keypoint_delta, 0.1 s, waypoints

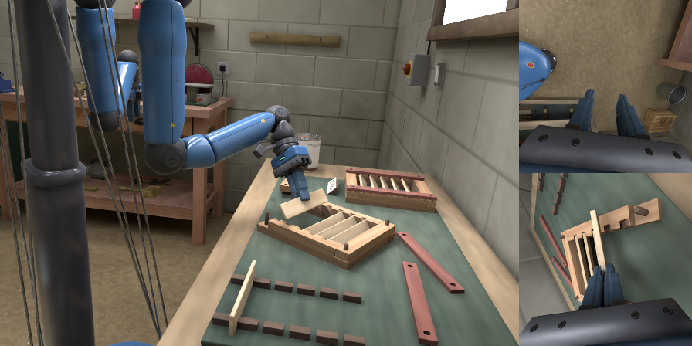R 127 358 974, 31 76 -56, -59 62 51, 7. L -481 298 1631, -1 97 25, 19 -25 95, 37. Base. Camera 1388, 2 30 96, 100 -6 0

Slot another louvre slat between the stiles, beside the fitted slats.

R501509512497501500506494494 L499500499504498507502502498 B500500500
